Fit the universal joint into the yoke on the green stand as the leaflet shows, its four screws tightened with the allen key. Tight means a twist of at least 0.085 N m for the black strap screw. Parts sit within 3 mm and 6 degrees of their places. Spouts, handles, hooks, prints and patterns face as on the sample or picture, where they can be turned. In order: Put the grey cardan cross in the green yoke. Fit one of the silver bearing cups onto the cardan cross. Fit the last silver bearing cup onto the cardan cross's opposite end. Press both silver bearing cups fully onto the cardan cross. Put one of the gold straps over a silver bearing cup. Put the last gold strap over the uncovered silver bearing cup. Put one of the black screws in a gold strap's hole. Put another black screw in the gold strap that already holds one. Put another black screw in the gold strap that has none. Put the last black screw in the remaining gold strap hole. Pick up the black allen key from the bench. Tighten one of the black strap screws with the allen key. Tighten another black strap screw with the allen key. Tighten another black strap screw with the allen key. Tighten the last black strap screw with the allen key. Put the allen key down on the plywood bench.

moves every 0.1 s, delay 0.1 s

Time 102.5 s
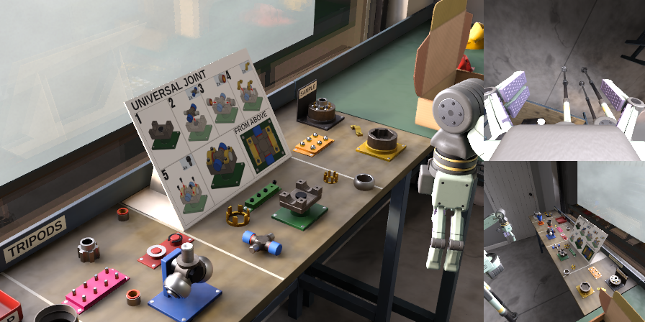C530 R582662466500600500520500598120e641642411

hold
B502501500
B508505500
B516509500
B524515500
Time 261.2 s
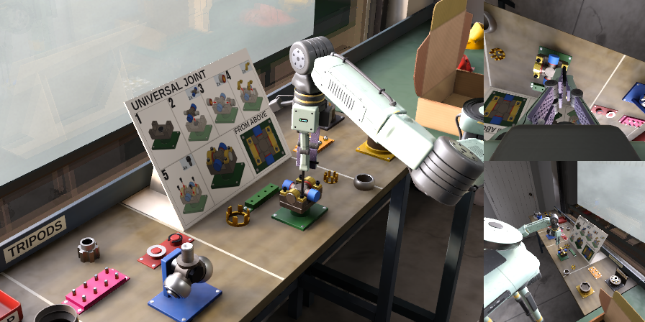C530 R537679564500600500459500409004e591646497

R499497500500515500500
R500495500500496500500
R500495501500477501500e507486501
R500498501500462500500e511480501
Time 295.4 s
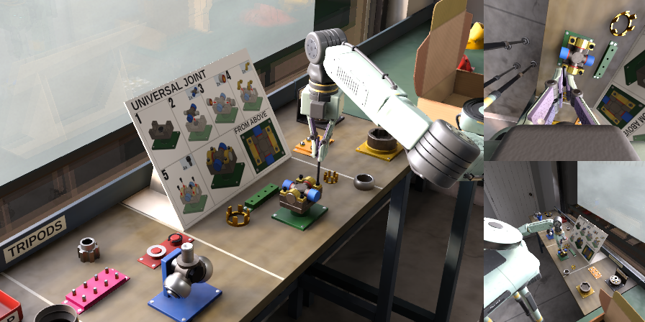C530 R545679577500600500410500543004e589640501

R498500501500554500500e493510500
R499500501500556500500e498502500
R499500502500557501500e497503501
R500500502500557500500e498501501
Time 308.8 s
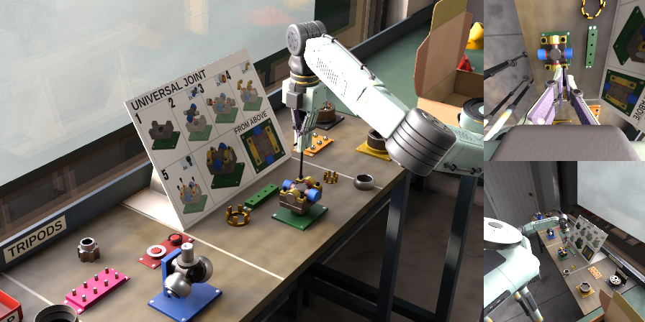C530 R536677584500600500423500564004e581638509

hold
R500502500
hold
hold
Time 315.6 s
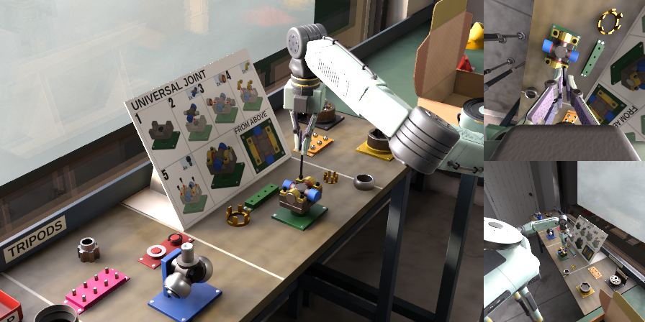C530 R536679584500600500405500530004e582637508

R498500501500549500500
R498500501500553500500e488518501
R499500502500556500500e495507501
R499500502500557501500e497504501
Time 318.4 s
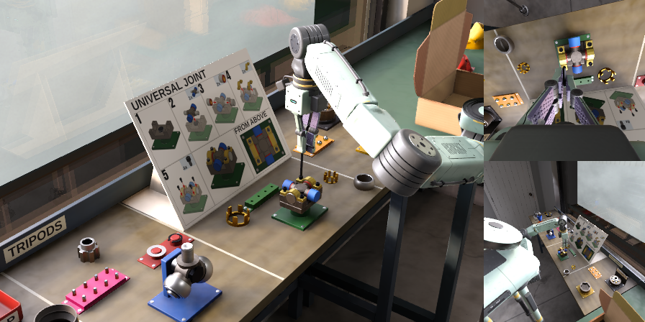C530 R537679584500600500424500434004e576648508

R501495500500477501500e509483500
R501498501500462501500e510484499
R501500501500451500500
R500500502501447500500
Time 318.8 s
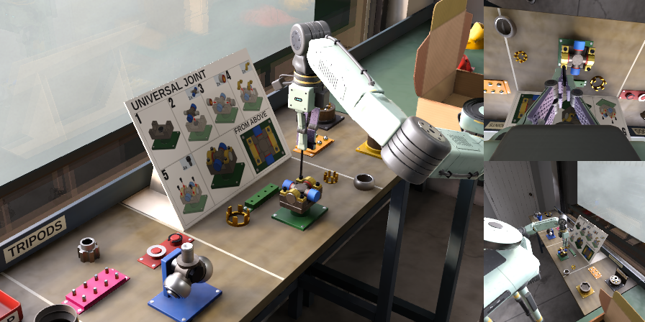C530 R538677584499600500454500411004e579642508

R500500502501444500500e508486501
R501500502500445500500e505489502
R500500502500444500500e500497502
R499500502500445500500e499498502
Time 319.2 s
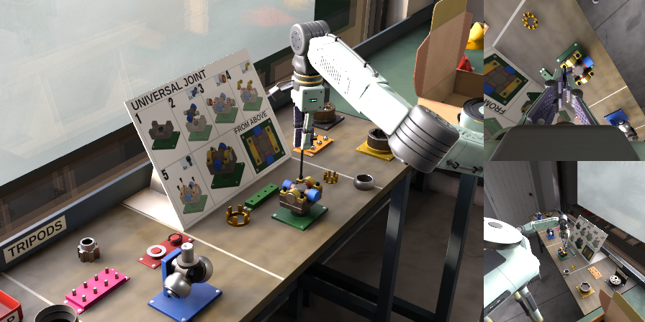C530 R538677585500600500530500404004e582636509

R498500501501444500500e499500501
R498500501500444500500e499500501
R498500501500444500500e498502501
R498500501500444500500e497502501
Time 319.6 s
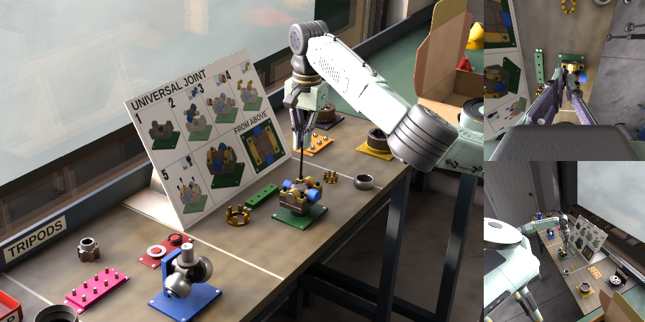C530 R537677586500600500589500453004e582636509

R498500500500443500500e498502500
R499500500500444500500e500498501
R499500500500444500500e499501500
R498499499500443500500e501499500
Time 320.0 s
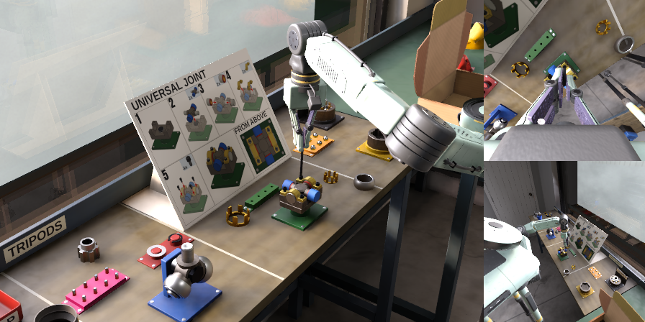C530 R536677586500600500595500530004e581636510

R498500498500443500500e500501500
R498500498500443500500e500501499
R499500499500445500500e501499499
R499500499501444500500e501501499
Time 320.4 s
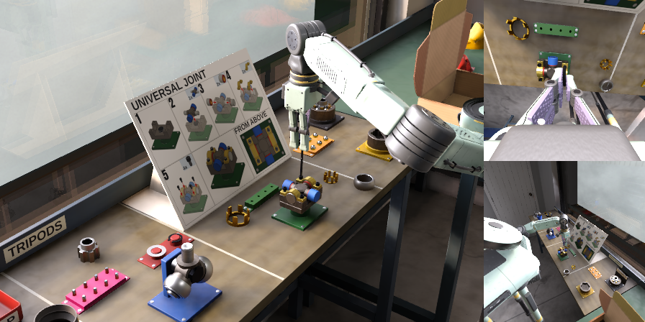C530 R536677585500600500544500590004e581637510

R500500498500444500500e502499499
R500500497500443500500e502501498
R501499498500444500500e501500498
R501500498500444500500e502499498
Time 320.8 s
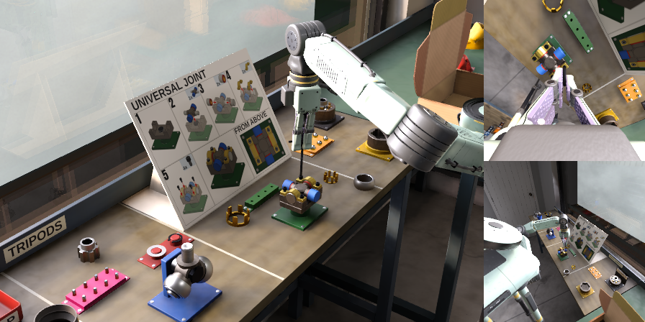C530 R536677584500600500468500595004e582636509

R501500499500444500500e504495499
R502500499500446500500e501501499
R501500499500458500500
R501501499500470500500
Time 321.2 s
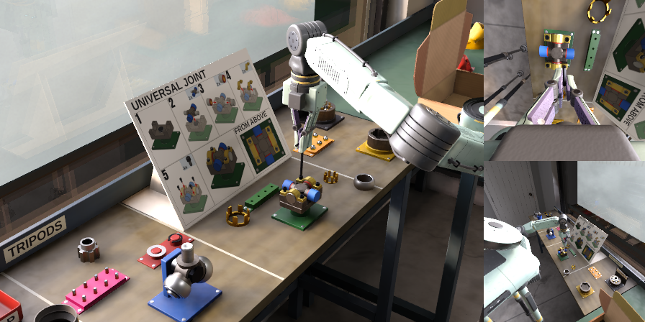C530 R536677584500600500411500546004e583636509

R501503500500484500500
R501505501
R500504500
hold
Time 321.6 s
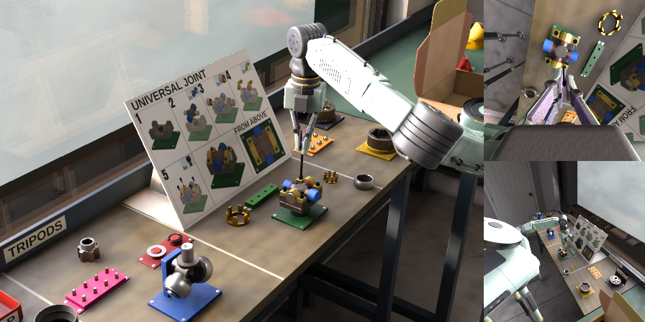C530 R536679584500600500404500527004e584635509

hold
R500500500
hold
R499500500500509500500
R499500500500526500500
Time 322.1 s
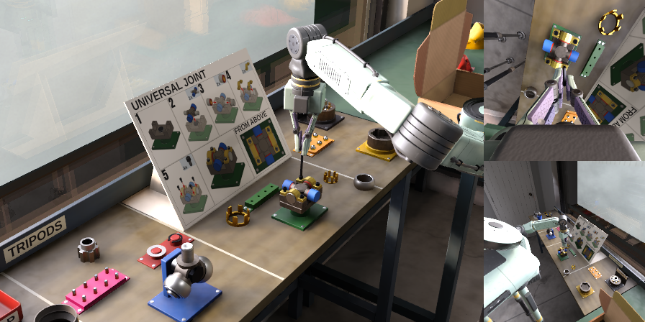C530 R536679584500600500404500528004e584635509

R498500500500542500500
R498500501500552500500
R499500501500554500500e486521502
R499500502500556501500e494508502
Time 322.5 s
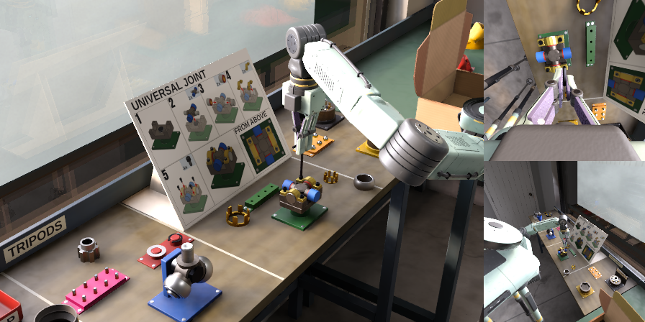C530 R536679584500600500437500577004e578643508

R499500502500557501500e496504502
R500501502499557500500e498500502
R500501502499556500500e499498502
R500500502500557500500e500498501
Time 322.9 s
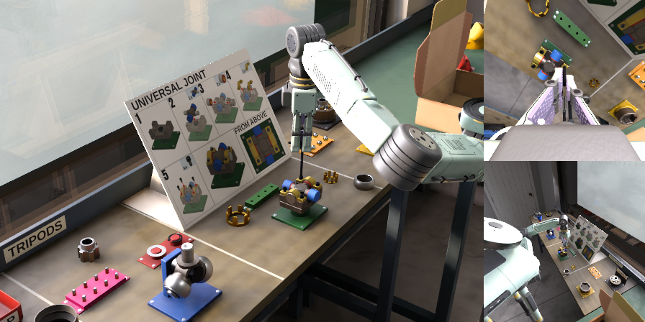C530 R536679585500600500511500599004e576646509

R501500501500557500500e499501500
R501500501500557500500e499501500
R502500501499557501500e502497500
R502500501499557500500e500499501
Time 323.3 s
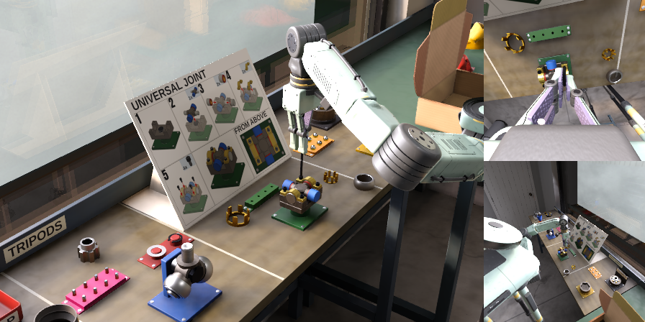C530 R536679585500600500579500562004e576646509

R502500500499556500500e502497500
R502500500499557500500e499502500
R502500499500557500500e501500499
R502500499499556500500e501499499
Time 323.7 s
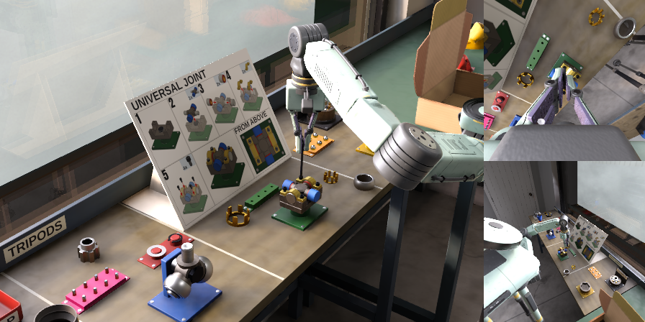C530 R537679586499600500599501487004e576645509

R501500498499556500500e501499499
R501500498499556500500e503496499
R501500498499557500500e501500499
R501500498499557500500e502498499
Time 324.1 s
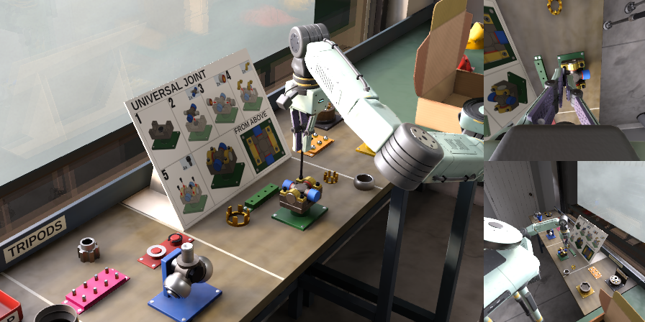C530 R537679585500600500560500420004e577645509

R500500498499557500500e499504499
R500500497500557500500e502500498
R499500498500556500500e502500498
R499500498500556500500e501499499
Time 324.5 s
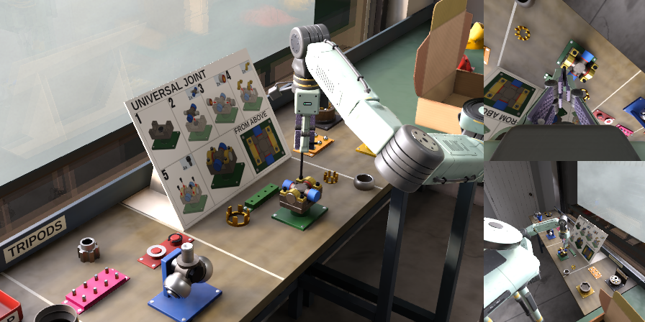C530 R538679584500600500484500401004e577646508

R499500498499551501500e496507500
R499500499499542501500
R499498499500524500500
R500496500500506500500e500499501
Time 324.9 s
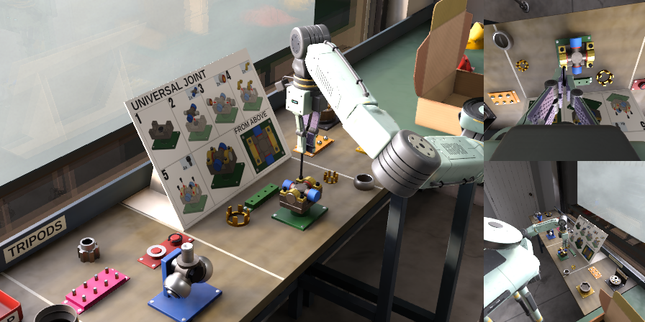C530 R537679584500600500427500431004e576648508

R500495500500486500500e506488500
R501496501499469501500e509482500
R501499501500457500500e511480500
R501500502501448500500
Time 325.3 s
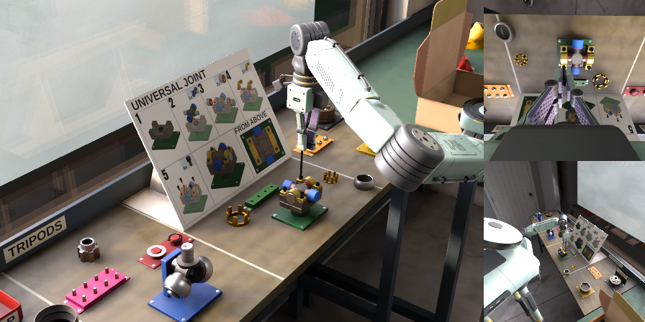C530 R538677584499600499447499415004e577646508

R500500502501445500500
R500500502500444500500
R500500502500445500500e505489502
R500499502501444500500
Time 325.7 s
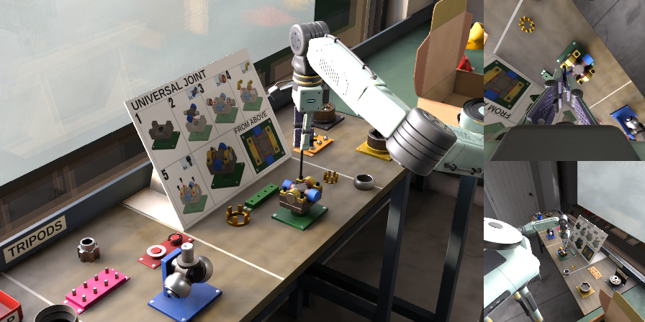C530 R538677585500600500521500402004e581638509

R499500501501444500500e500498501
R498500501500443500500e496504501
R498500502500444500500e496503502
R498500501500443500500e498501502
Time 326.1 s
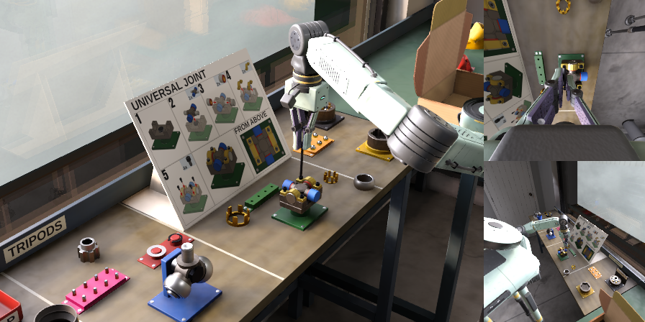C530 R537677586500600500584500446004e582636509

R499499500500443500500e499500501
R498500500500444500500e500498501
R498500500500444500500e499500501
R498500499500444500500e501499500
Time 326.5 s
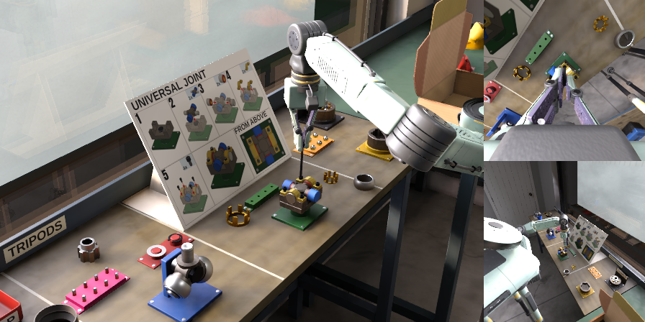C530 R536677586500600500597500523004e581636510

R498500499500444500500e500501499
R499500498500444500500e500500499
R499500498500444500500e501500499
R499500498500443500500e500501499
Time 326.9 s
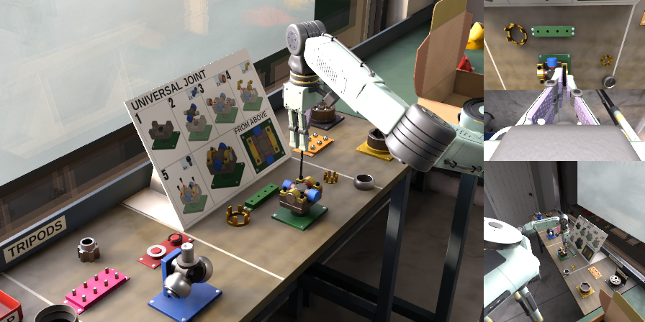C530 R536677585500600500553500585004e581636510

R499500498500443500500e502499499
R500500498500444500500e501501498
R501500498500443500500e502500498
R501500498500444500500e502500498
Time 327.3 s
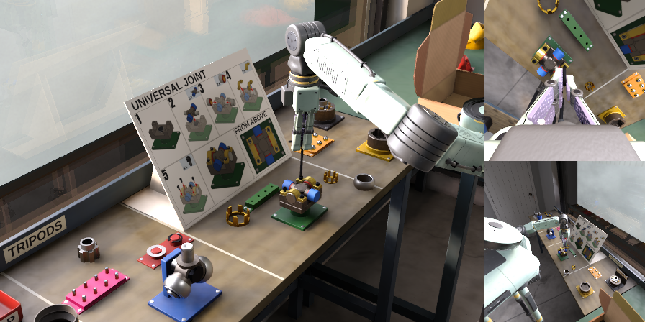C530 R536677584500600500476500597004e582636509

R501500498500444500500e503498499
R501500499500444500500e500503498
R501500500500450500500
R501500500500462500500e503497499
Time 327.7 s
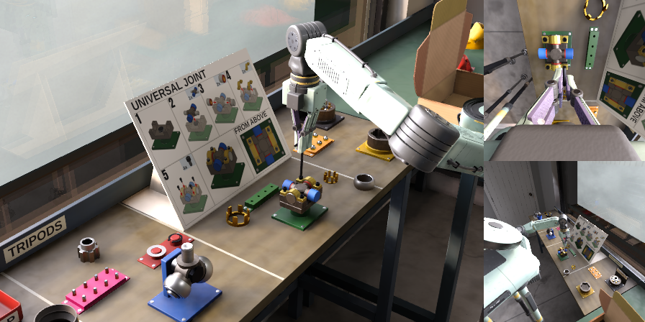C530 R536677584500600500414500552004e582636509

R501501499500478500500e500503498
R501504500e495512497
R500506500500498500500e494511498
Re497506499
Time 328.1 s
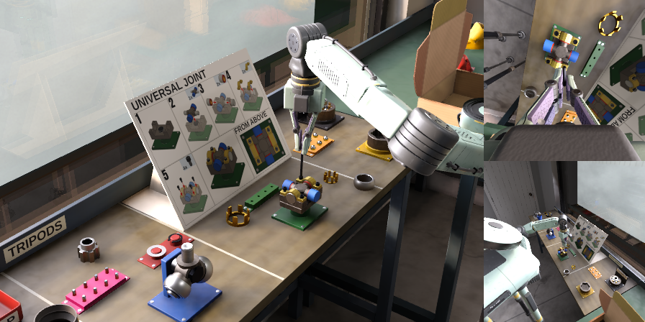C530 R536678584500600500404500527004e582637508

hold
hold
hold
R499500500500517500500
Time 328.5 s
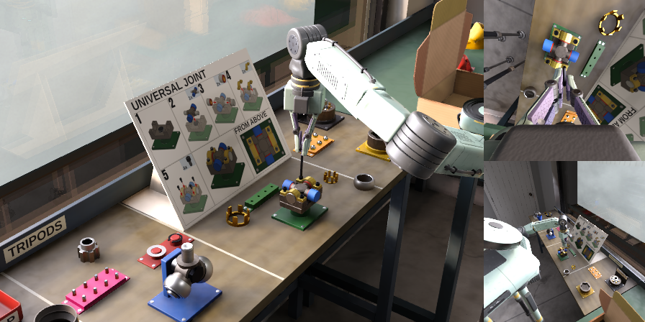C530 R536679584500600500404500527004e581639508

R499500500500536500500
R498500501500549500500e486520502
R498500501500553500500e494508501
R499500502500556501500e495505502
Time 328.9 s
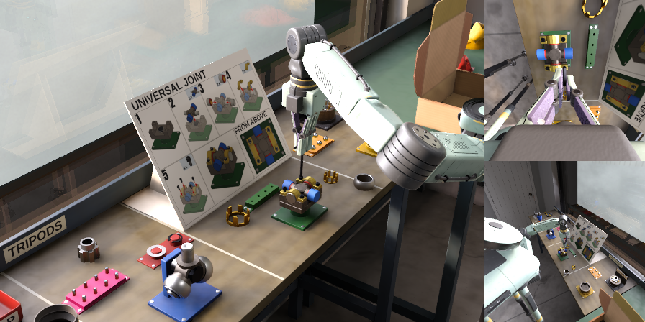C530 R536679584500600500429500570004e578645508

R499500502500557501500e499500501
R499500502499557501500e498500502
R500500502499557500500e500498501
R500500502500557500500e498502501
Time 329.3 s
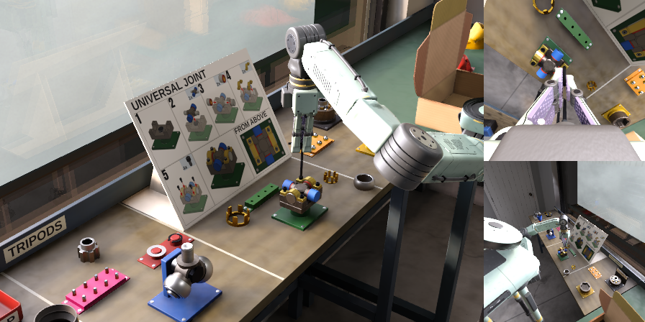C530 R536679585500600500501500600004e576645509

R501500501500558500500e500500500
R501500501500556500500e501498500
R502500501500556501500e500500500
R502500501499557500500e501496501
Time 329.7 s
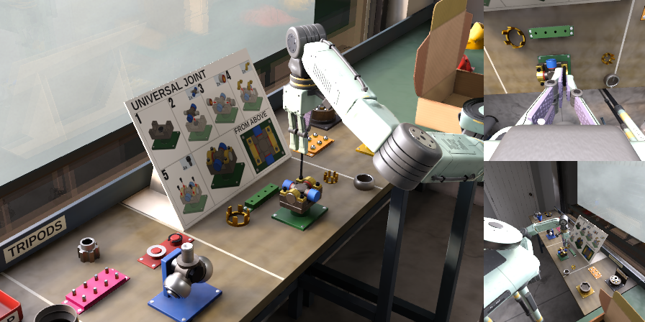C530 R536679585500600500573500569004e576645509

R502500501499556500500e499500501
R502500500499557500500e501499500
R502500499500556500500e500502499
R502500499500557500500e502498499
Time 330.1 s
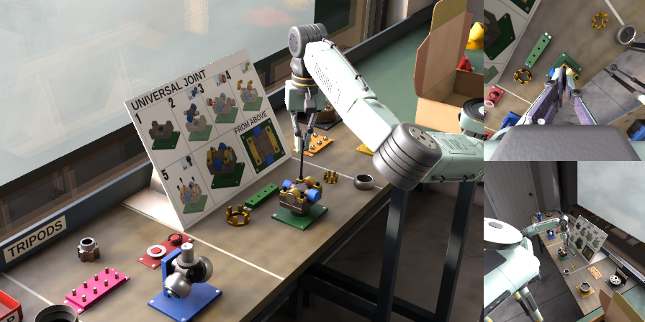C530 R537679586500600500600500495004e576645509

R501500499499557500500e502497499
R501500499499556500500e501498500
R501500498499557500500e502498499
R501500498499556500500e499504499
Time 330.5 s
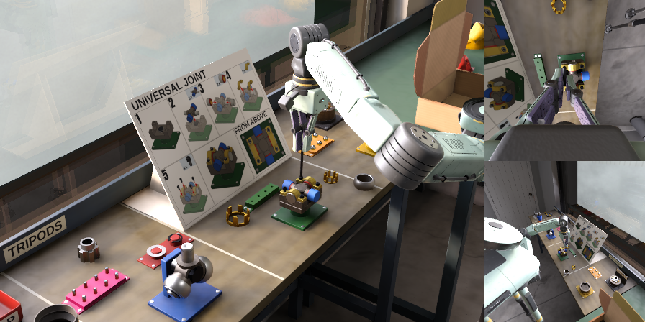C530 R537679585500600500566500425004e577645509

R500500497500556501500e501502498
R500500498500557500500e501502498
R500500498500556500500e502498499
R499500498499558501500e499502500
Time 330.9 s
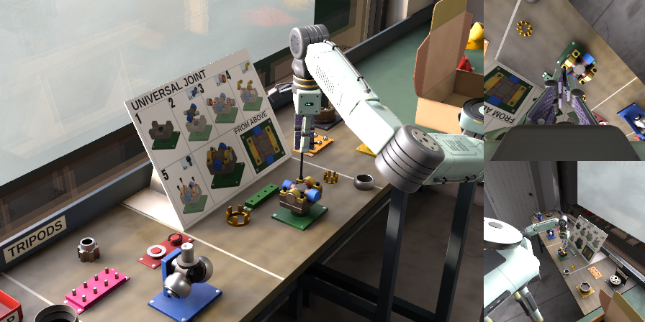C530 R538679585500600501493501400004e577646508

R499500498499555501500e500501499
R499500498500546500500e498504500
R499500499500535500500
R499497499500516500500
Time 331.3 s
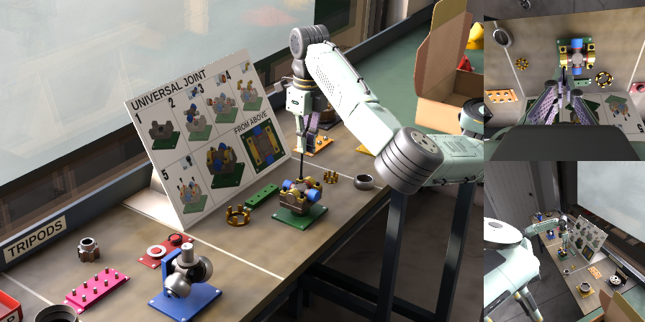C530 R537679584500600500429500429004e577647508

R500495500499496500500
R501495500499476500500e507485500
R501498501500462501500e512479499
R501499502501452500500
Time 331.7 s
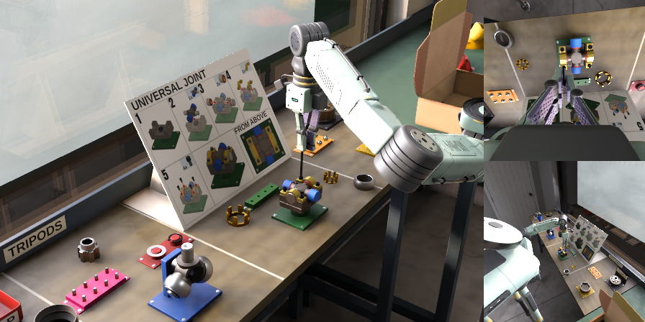C530 R537678584500600499439500421004e577646508

R501500502501447500500
R500500502500445500500
R500500502500443500500e508486502
R500499502500443500500e503493502
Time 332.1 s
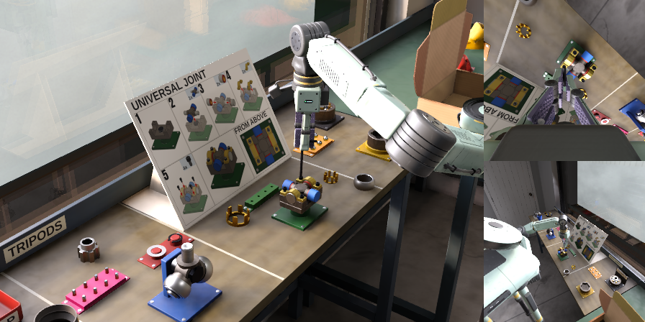C530 R538678585500600500508500400004e581638508

R499500502501444500500e499500501
R498500502500443500500e497502501
R498500501500444500500e500498501
R498500501500445500500e499500501
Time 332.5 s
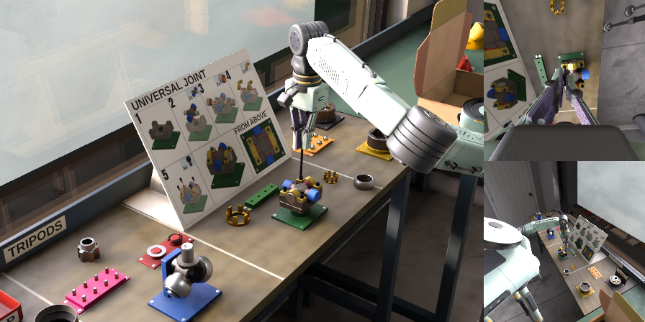C530 R537678585500600500577500436004e581637509

R499500500500444500500e500499501
R498500500500444500500e499500501
R498500500500443500500e499500501
R498500500500443500500e500498501
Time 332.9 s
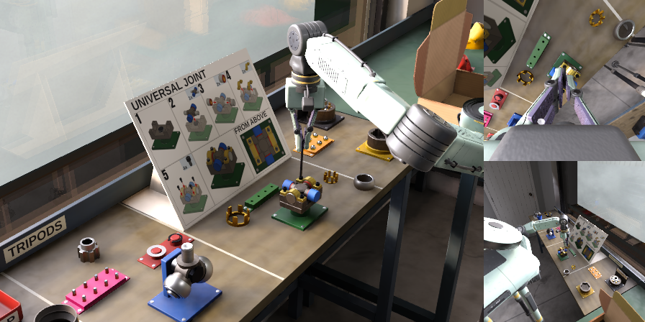C530 R536678586500600500599500510004e581636510

R498500499500444500500e499501500
R499499498500444500500e501499500
R499500498500443500500e501501499
R499500498500444500500e500501499
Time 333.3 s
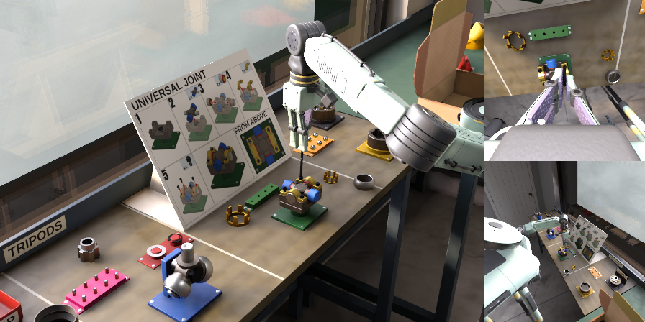C530 R536678585500600500563500578004e581636510

R499500499500444500500e501499499
R500500498500444500500e501501498
R500500498500444500500e502499499
R500500498500444500500e502501498
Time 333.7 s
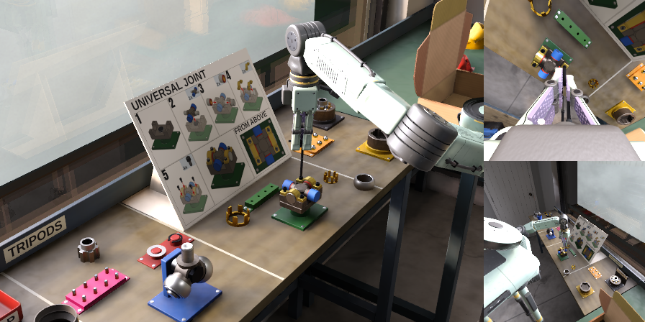C530 R536678584500600500488500599004e582636509

R501500498500444500500e501501498
R501500499500444500500e503499498
R501500499500446500500e503497499
R501500499500457500500e498505498
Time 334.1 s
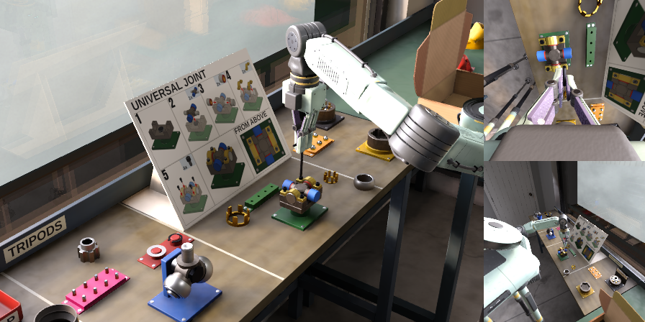C530 R536678584500600500421500561004e582636509

R501500500500471500500e496508498
R501503500500485500500
R501505500
R500504500
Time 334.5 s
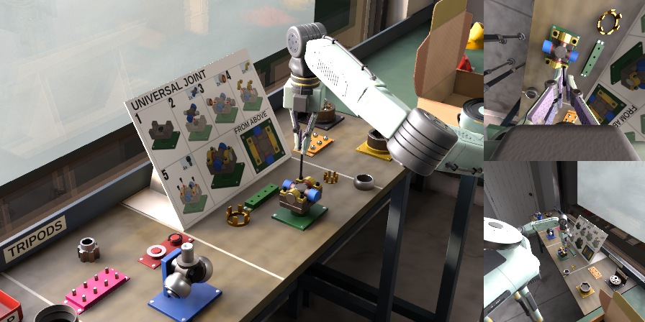C530 R536678584500600500404500529004e582638508

R500503500500500500500
R500501500
hold
R500500500500503500500
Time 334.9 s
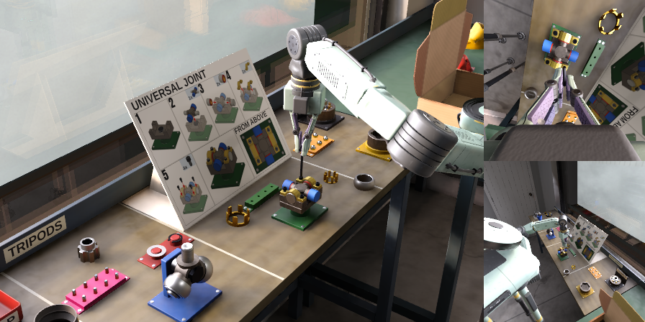C530 R536679584500600500404500529004e582638508

R499500500500517500500
R499500500500534500500
R498500501500547500500e487520501
R498500501500552500500e489516502
